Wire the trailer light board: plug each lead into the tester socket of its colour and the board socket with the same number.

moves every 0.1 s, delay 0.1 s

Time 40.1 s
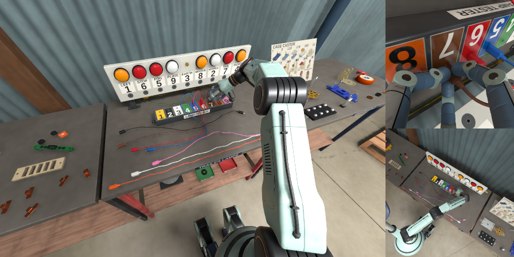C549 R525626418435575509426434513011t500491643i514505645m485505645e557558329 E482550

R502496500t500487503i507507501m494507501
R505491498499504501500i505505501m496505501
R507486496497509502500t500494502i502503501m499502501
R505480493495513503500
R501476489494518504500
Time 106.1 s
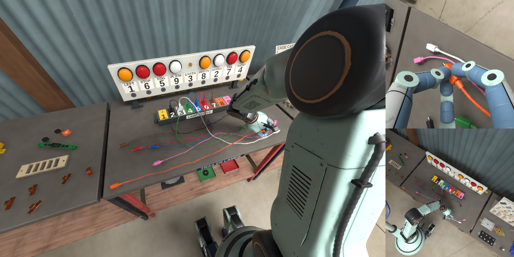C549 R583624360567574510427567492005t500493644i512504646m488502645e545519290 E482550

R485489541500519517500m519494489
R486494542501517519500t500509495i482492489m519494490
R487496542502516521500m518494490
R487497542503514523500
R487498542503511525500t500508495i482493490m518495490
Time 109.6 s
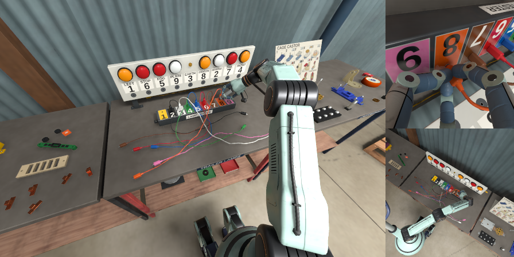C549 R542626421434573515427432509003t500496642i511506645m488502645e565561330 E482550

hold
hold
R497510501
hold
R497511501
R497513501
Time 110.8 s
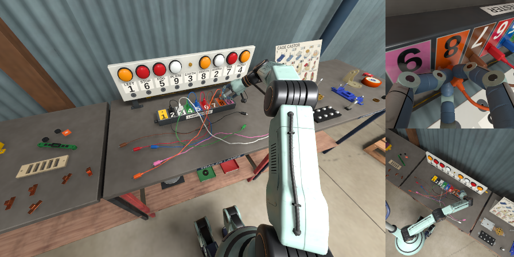C549 R542627421434574515427433510003t500496643i511506645m488502645e565560329 E482550

R498499501
Ri471485478m530488478
hold
hold
R498501501t500509495i484492491m516494491
Rt500499500i499500500m501500500
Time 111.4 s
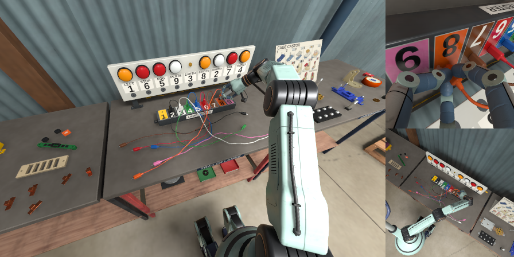C549 R541626421434574515427433510004t500495643i511505646m487502645e565560329 E482550

Rt500498500i502501500m498501500
R500500500t500496500i503502500m497502500
R501499500t500488501i507505500m493506500
R502496500t500485502i509506500m493508500
R506491498501500498500t500489503i505504501m496507501
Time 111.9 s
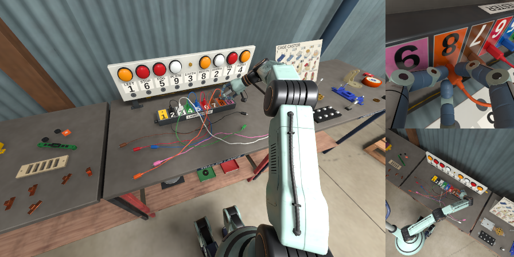C549 R542626421434574515427433510022t500483644i518509646m481507646e565560329 E482550

R511485496502499495500
R518478492505499492500t500498501
R524472487507500488500m501500500
R530470481509499482500m501500500
R532473476510498478500
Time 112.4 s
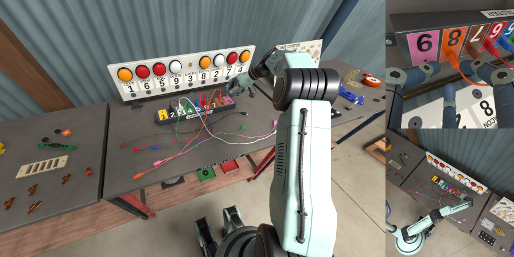C549 R553614416449583522415447502030t500478646i520511647m480511647e564545319 E482550

R532478474512496475500
R530484473512495474500
R528489473511493474500
R528493473510491474500
R528496473509490474500
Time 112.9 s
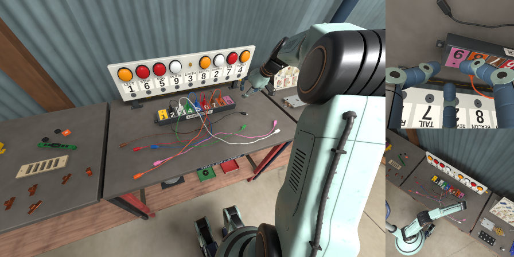C549 R570606402486591539402491485030t500478646i520511647m480511647e557524298 E482550

R528499473508489474500
R527502473507487474500
R528506473506487475500
R529509473504486475500
R529512473503485475500
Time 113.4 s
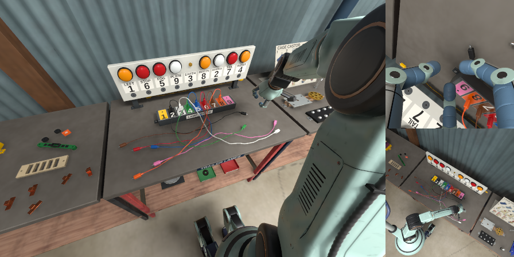C549 R587608388516584552415538464030t500478646i520511647m480511647e553515283 E482550

R529516472502484476500
R530519472500484477500
R529523475499485479500
R527526480498486481500
R523528486498486485500
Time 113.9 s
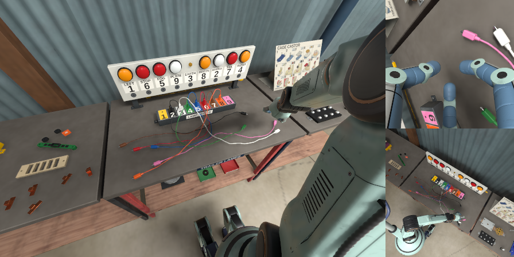C549 R602619375532574560451567444030t500478646i520511647m480511647e554514280 E482550

R517527491498489490500
R511524496497492494500
R506519500498494496500
R503511501499497498500
hold
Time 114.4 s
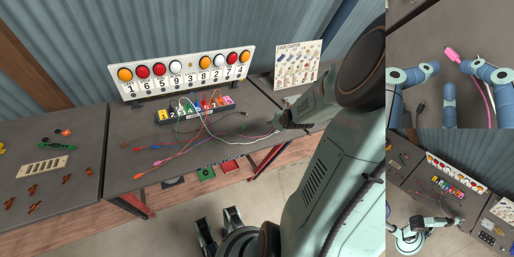C549 R607630373531572562467570436030t500478646i520511647m480511647e558518287 E482550

hold
hold
R504504506
R508509511500501500500
R509512514500502500500
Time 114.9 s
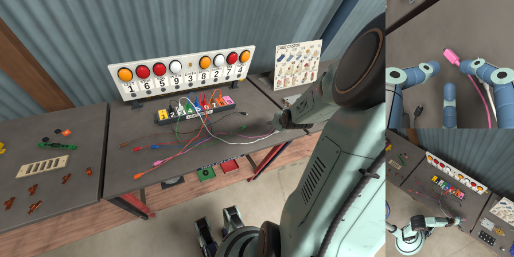C549 R609632375532572562467569436030t500478646i520511647m480511647e560519290 E482550

R509513514500502500500
R508512512
R506510510
R504507507
R502505504
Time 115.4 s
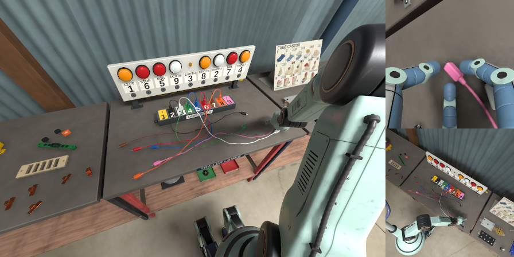C549 R612637381533572561466569437030t500478646i520511647m480511647e564524298 E482550

hold
hold
hold
R500501500t500511500i489494500m510494500
R500502500t500506498i492496497m507496497
R500503500t500503500i496498499m503498500
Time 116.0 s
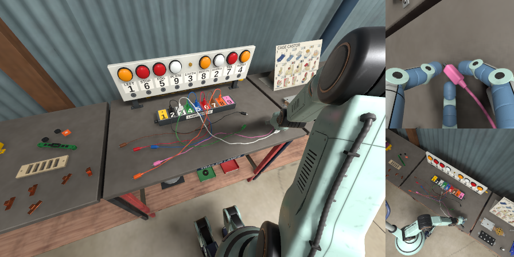C549 R613638382533572561466569437016t500484646i514508647m486508646e564525299 E482550

R500503500t500504500i499500500m500501500
R500503500t500502501i501501501m499501501
R500503500t500504501
R500504500t500505497i492496496m508496496
Rt500514492i481490489m519490489
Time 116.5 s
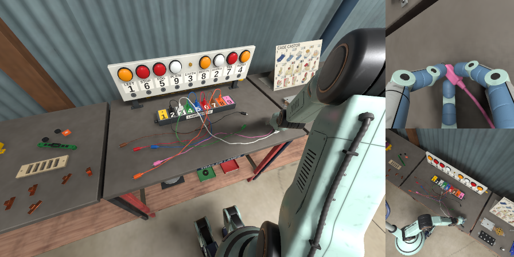C549 R613639382533572561466570437012t500488646i513506646m486506645e564525299 E482550

Rt500521486i472486480m528486480
Rt500520487i472487479m528487480
hold
hold
R499491499501502501500
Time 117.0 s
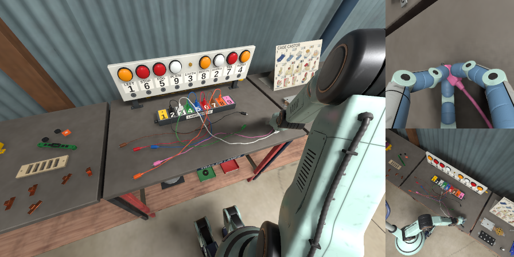C549 R613639382533572562465570437006t500491644i512503644m488504644e564525299 E482550

R497480499502505503500
R493469502503509507500t500516490
R488464507503512511500
R484468515502516516500
R481477520500518520500i472489479
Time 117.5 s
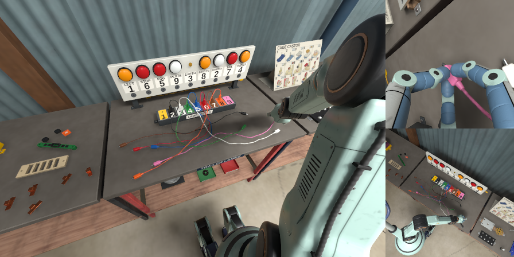C549 R607623386531576557439562451006t500492643i512503644m488504644e559520291 E482550

R479485525499518523500m528489480
R478492526498518523500
R478495526497517524500
R478497526496517524500
R479497526495516524500
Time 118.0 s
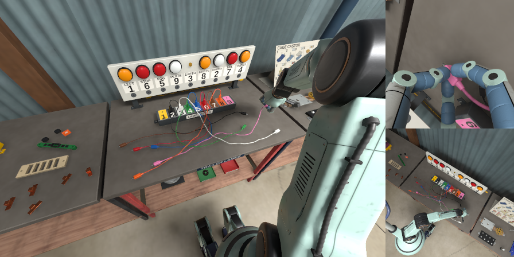C549 R596620398514588546409530472006t500492643i512504644m488504644e560524298 E482550

R480498526495515524500i471489479
R480498526494515525500
R480498526493514525500t500515491
R480499526492513525500
R479499527492511525500
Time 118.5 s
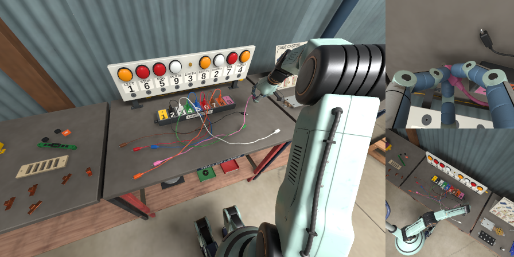C549 R582619413480593532402479501006t500492644i511504644m488504644e566536312 E482550

R476500527492509526500
R473501526491507525500m529490479
R469502522491503522500
R465504517492499519500i471490478
R464505512494497515500i470490478
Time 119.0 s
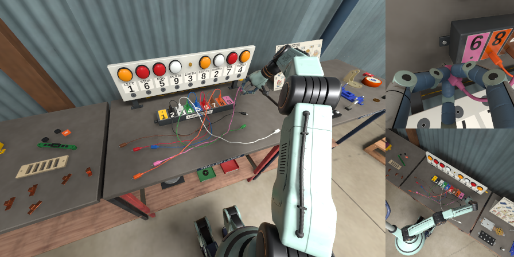C549 R566619423449584520417446514006t500492644i512504644m488504644e573561328 E482550

R467506507495496511500t500514491
R472505503497496508500
R479504501498497506500
R488502500499498503500
Rt500514492
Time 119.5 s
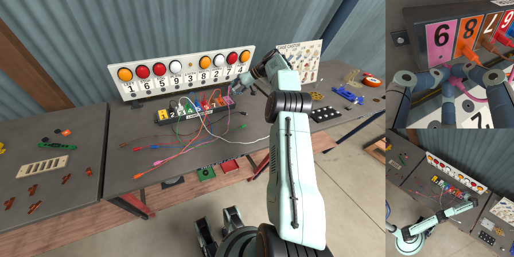C549 R553621425438577512424437513006t500492644i511504644m488504644e572572333 E482550

hold
Rt500513492m530490478
Ri470490477
R501504500501500502500
R501507500502500504500
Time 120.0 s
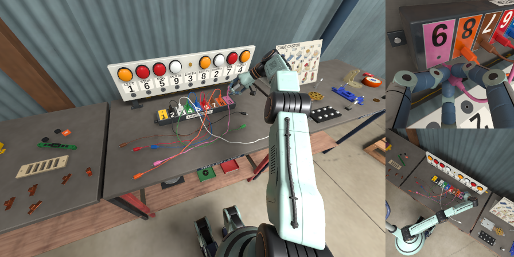C549 R553621425437577512424436512006t500492644i511504644m488504644e572572333 E482550

R501508500502500505500i469490477
R501507500502500504500
R500508500502500503500
R500507500501500501500
R500506500
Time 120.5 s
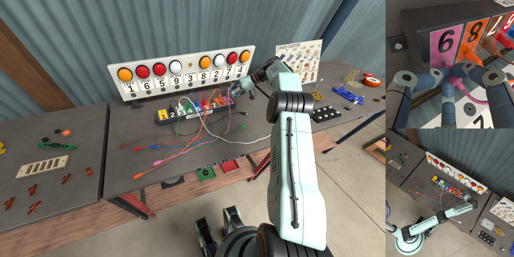C549 R553625425432572515429431510006t500492644i511504644m488504644e573572333 E482550

R500507500m530490477
R499508500t500512493m530490478
R499510501t500511493
R499511501
R499512501t500510494
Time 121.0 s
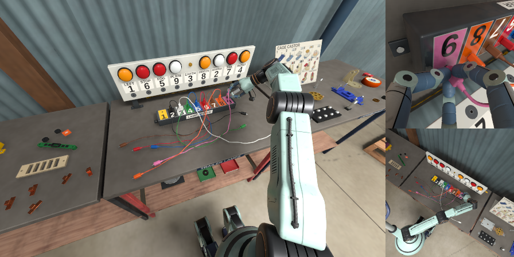C549 R553627425432572515429430510005t500494643i511506644m488506644e573572333 E482550

R499513501
R499513501t500509495
R499512501t500514490i473485480m527485480
hold
hold
R499508501
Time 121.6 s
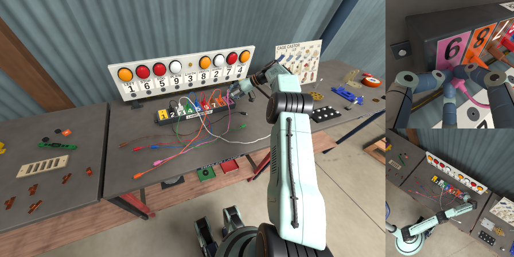C549 R553628425432572515429430510004t500497641i511507645m488507645e573572333 E482550

R499504501
R499501501
R499499501
R499499501
Rm527487480
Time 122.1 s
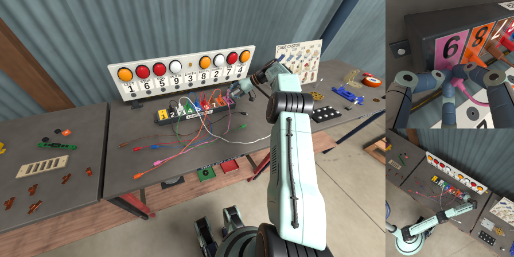C549 R553627425432572515428431510004t500495641i511505645m488505644e573572333 E482550

Ri473487480
hold
Rt500511493i479490486m521490486
R499501501t500504498i492496496m508496496
Rt500499500i501500500m499500500
Rt500497500i502501500m498501500
R500500501t500495500i504502500m496502500
R501498500t500488503i506504501m494505501
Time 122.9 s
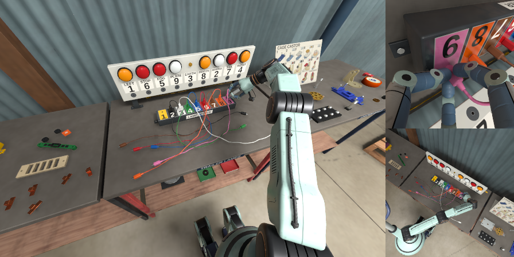C549 R553627425432572515428431510011t500492642i514506645m485506645e573572333 E482550

R502496499t500486504i507506501m495505501
R506491498500501497500i504504501m497504501
R509485496501501493500
R512478493502501487500t500497501
R513474490502501482500t500499501
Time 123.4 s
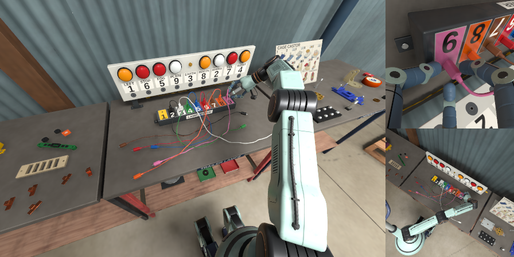C549 R556622424438577516424436510029t500478646i520511646m480511646e571564330 E482550

R510474487504500477500
R506478486506498474500
R503482484508495473500
R500487484509493473500
R498490485509490474500
